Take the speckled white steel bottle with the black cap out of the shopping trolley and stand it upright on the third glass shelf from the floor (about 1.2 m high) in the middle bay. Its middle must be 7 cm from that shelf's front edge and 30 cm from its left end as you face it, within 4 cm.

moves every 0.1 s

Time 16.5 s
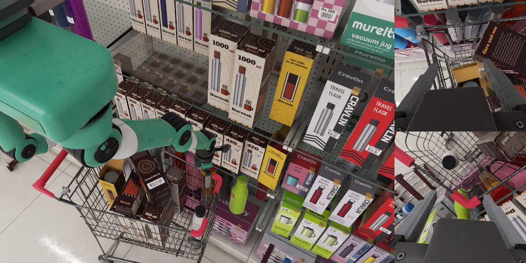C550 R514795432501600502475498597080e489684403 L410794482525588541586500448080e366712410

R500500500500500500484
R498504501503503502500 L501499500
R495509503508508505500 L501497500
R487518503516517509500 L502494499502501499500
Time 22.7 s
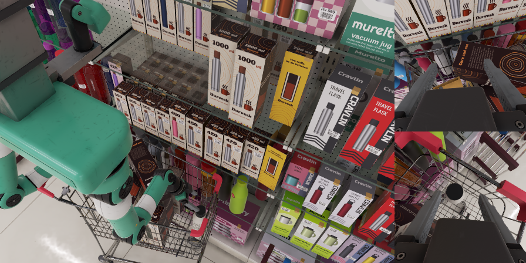C550 R506822417547588505511500401064e453755360 L419792472552560561576501435080e348750388

hold
hold
L500501500
hold
hold
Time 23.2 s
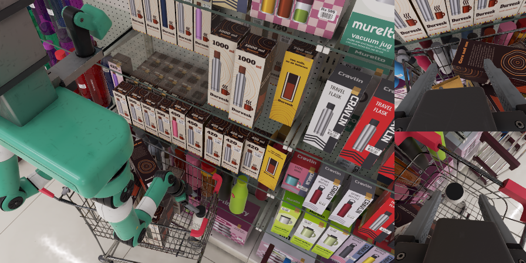C550 R506824417547588505511500401064e453758360 L419794472552560561576501435080e348753388

R502508502
R504517503500499500500
R508531506500498499500
R511543508
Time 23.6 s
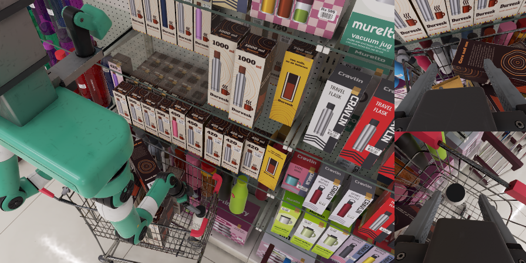C550 R507830418548588506512500401064e453758362 L419794472552560561576501435080e348753388

R512552509500497499500
R512555509
R510552507
R508545505501499500500
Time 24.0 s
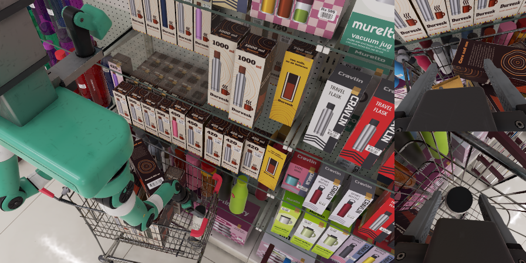C550 R511847421549587507514500401064e459757372 L419794472552560561576501435080e348753388

R505534503
R502523501
R500513500
hold
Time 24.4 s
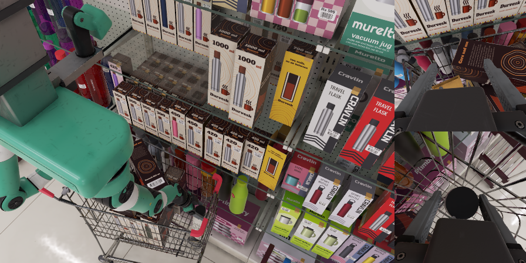C550 R512854422549587507515500401064e464753383 L419794472552560561576501435080e348753388

hold
hold
R500501499
hold
hold
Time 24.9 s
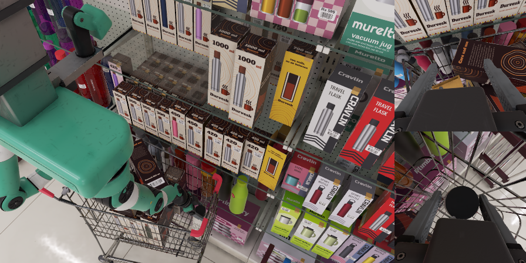C550 R512855422548587507515500401064e465752385 L419794472552560561576501435080e348753388

hold
R500500500500500500460
R500500500500500500460
R500500500500500500460
R500500500500500500460
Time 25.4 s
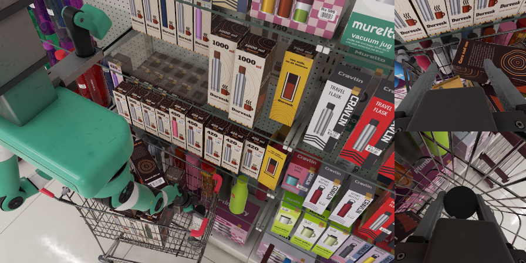C550 R512855422548587507515500401048e465752385 L420794472552560561576501435080e348753388

R500500500500500500490
R500500500500500500490
R500497500500500500490
R498492499
R495481499
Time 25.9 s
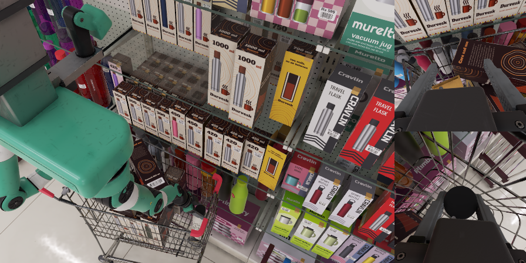C550 R512854422548587507515500401047e464753383 L419794472552560561576501435080e348753388

R491468498
R486454497500498500500
R480442497500495500500
R476433499500491500500
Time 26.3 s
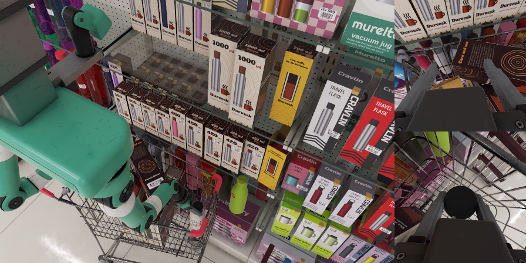C550 R508842421548588508516500401047e456757369 L419794472552560561576501435080e348753388

R473429502500487500500
R471428504500485500500
R470429506501485499500
R471434507501488499500
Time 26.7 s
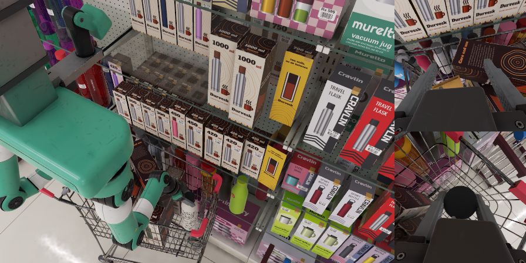C550 R499820421546588514530500405047e451758356 L419794472552560561576501435080e348753388

R476446506501492499500
R483461505
R491478504
hold
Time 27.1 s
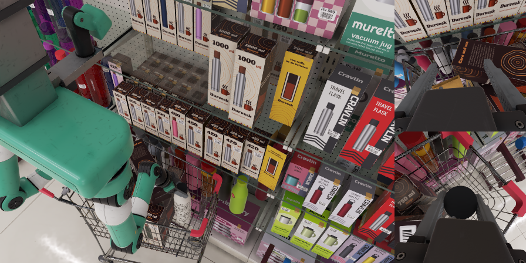C550 R492805423545588518537500407047e451758354 L419794472552560561576501435080e348753388

hold
R501499500500500500500
R501499500
hold
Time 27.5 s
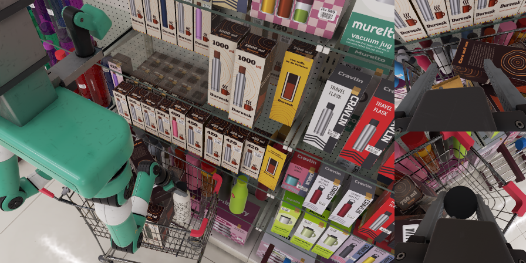C550 R492805423545587518537500407047e451758354 L419794472552560561576501435080e348753388

hold
hold
R500497500 L500498500
R500493500e500493500 L500493500e500493500
R500486500e500486500 L500487500e500486500
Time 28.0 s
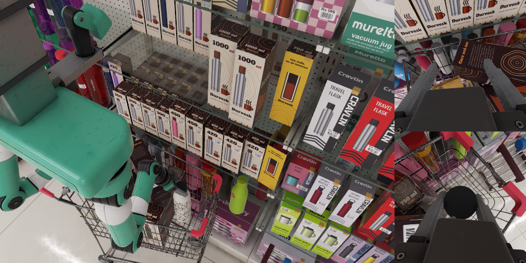C550 R492804423545588518537500407047e451758354 L419793472552560561576501435080e348753388

R500479500e500478500 L500480500e500478500
R500473500e500474500 L500474500e500474500
R500467500e500472501 L500467500e500472500
R500466500e500472501 L500466500e500471500
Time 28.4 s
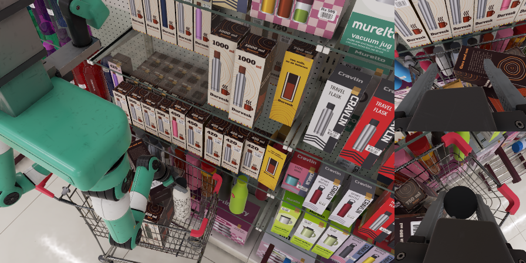C550 R492795423545588518537500407047e451751354 L419784472552560561576501435080e348745388

R500467500e500472501 L500468500e500472500
R500470500e500472500 L500470500e501472500
R500470500e500472500 L500471500e501472500
R500470500e500472500 L500471500e501472500
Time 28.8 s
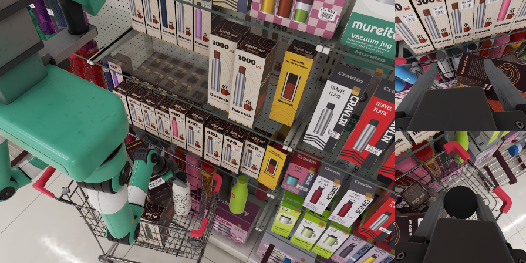C550 R492785423545588518537500407047e451742355 L419774472552560561576501435080e348736388

R500472500e500472500 L500473500e500472500
R500472500e500472500 L501472500e500472500
R500473500e500472500 L501474500e500472500
R500472500e500472500 L500473500e501472500
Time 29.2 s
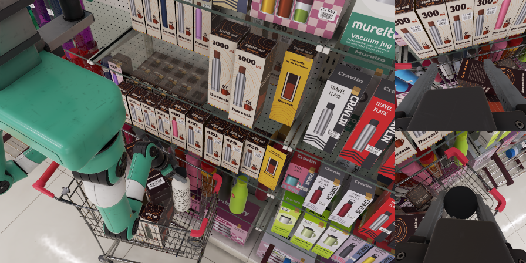C550 R492776423545588518537500407047e451733355 L419766472552560561576501435080e348727388

R500472500e500472500 L500473500e501472500
R500471500e500472500 L500472500e501472499
R500471500e500472500 L500471500e500472500
R500471500e500472500 L500471500e500472500
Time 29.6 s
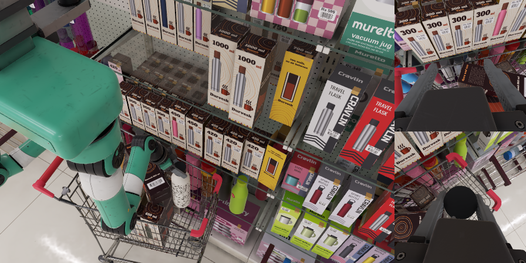C550 R492767423545588518537500407047e451724355 L419757472552560561576501435080e348718388

R500472500e500472500 L500472500e501472500
R500472500e500472500 L500473500e501472500
R500473500e500472500 L500474500e501472500
R500476500e500472499 L500477500e501472500
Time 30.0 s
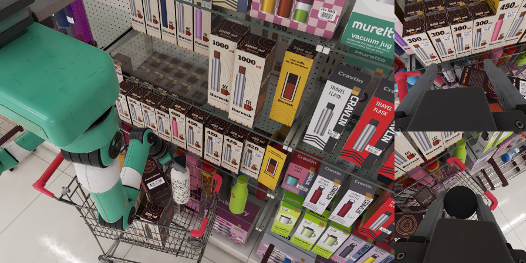C550 R492759423545588518537500407047e451715355 L419748472552560561576501435080e348709388

R500481500e500475499 L500482500e501475500
R500488500 L500489500
hold
hold
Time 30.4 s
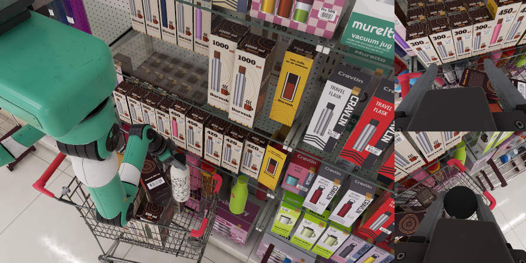C550 R492755423545588518537500407047e451709354 L419745472552560561576501435080e348703388

hold
R498493503501499498508
R494488506502498495500
R489477512504495490500
R484467517507493486500
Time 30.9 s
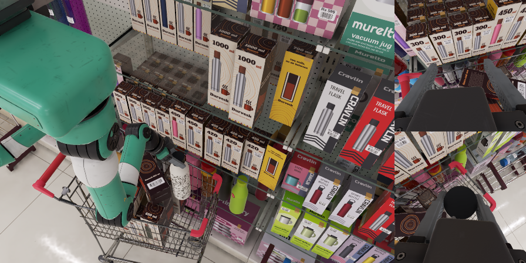C550 R491752424548585520539500408048e451709354 L419744472552560561576501435080e348703388

R481457523508491484500
R479451527509490484500
R478447531507490487500
R476444533506490491500
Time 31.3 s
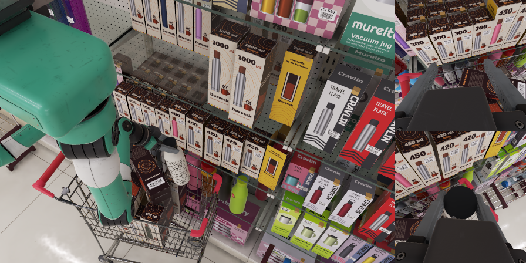C550 R485738432559573533548500412048e452709355 L419744472552560561576501435080e348703388

R476443534505490494500
R476442535504490495500
R477442536504490496500
R478442537504491496500
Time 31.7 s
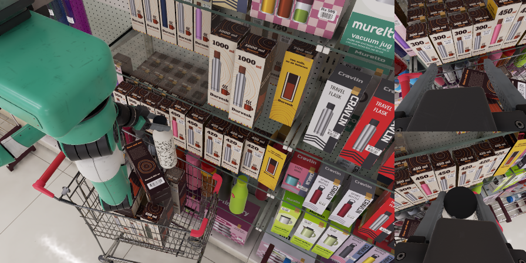C550 R477720443560568542558501418048e450708367 L419744472552560561576501435080e348703388

R479442537504491496500
R480442537504491496500
R480441537504490496500
R480441538504490496500
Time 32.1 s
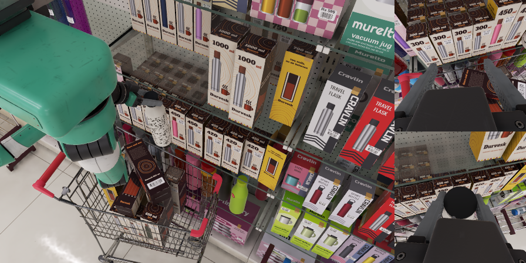C550 R470702455558564551566501424048e445704383 L419744472552560561576501435080e348703388

R480441538504490496500
R480441538505490496500
R480441538505489496500
R480442537505489495500
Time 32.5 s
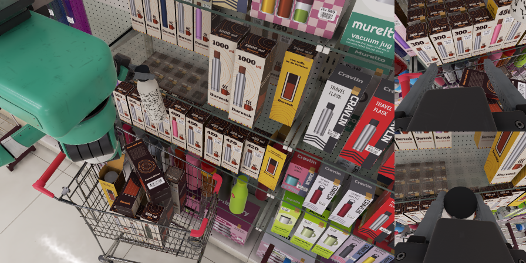C550 R464683467554559560573501432048e439696399 L419744472552560561576501435080e348703388

R481446535504490495500
R483452531504491496500
R487462524503493497500
R491473516
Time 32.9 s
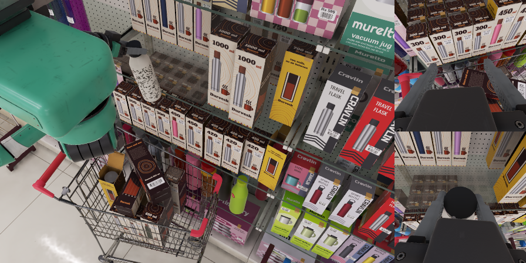C550 R458667478550555567580500440048e434686410 L419744472552560561576501435080e348703388

R495485509502497499500
hold
hold
R500499500
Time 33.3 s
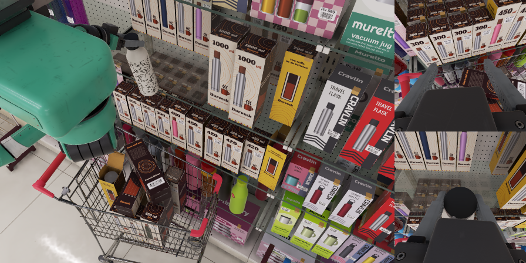C550 R457664480549553569582500442048e434684412 L419744472552560561576501435080e348703388

hold
hold
hold
hold
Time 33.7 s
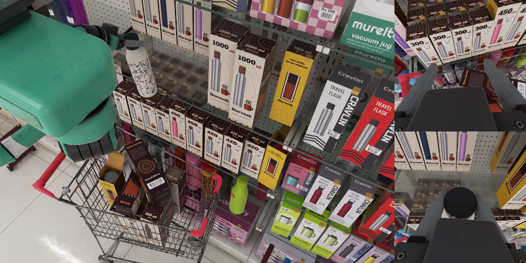C550 R457664480549553569582500442048e434684412 L419744472552560561576501435080e348703388

hold
hold
hold
hold
